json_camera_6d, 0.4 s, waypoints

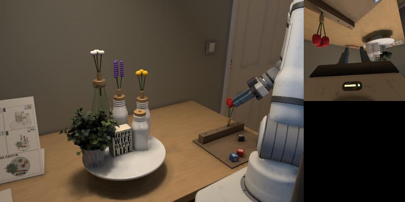R 348 4 988, -72 56 40, -23 35 -91, 34. Base. Camera 591, 0 -93 -37
{"arm": {"position": [0.348, 0.004, 0.988], "rotation": [0.650, 0.750, 0.122, -0.229, 0.347, -0.910], "gripper": 0.034}, "base": [0.000, 0.000, 0.000]}

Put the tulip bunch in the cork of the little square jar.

{"arm": {"position": [0.431, 0.034, 1.079], "rotation": [0.603, 0.778, 0.177, -0.187, 0.353, -0.917], "gripper": 0.034}, "base": [0.000, 0.000, 0.000]}
